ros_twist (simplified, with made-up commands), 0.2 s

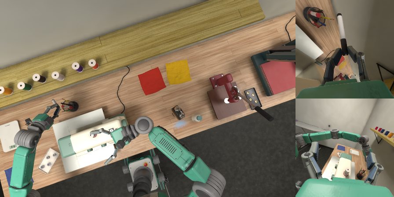R 491 12 531, -16 98 -7, 98 17 5, 116. L 748 251 314, 59 -35 -72, 78 3 62, 17. Base. Camera 557 -230 1241, 10 -2 -99, -29 -96 -1

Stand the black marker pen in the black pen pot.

right_twist: {linear: {x: 0.000, y: 0.000, z: 0.000}, angular: {x: 0.00, y: 0.00, z: 0.00}}
right_gripper: {position: 0.116}
left_twist: {linear: {x: 0.001, y: 0.024, z: -0.008}, angular: {x: -0.67, y: 0.17, z: 0.29}}
left_gripper: {position: 0.000}
cmd_vel: {linear: {x: 0.000, y: 0.000}, angular: {z: 0.00}}
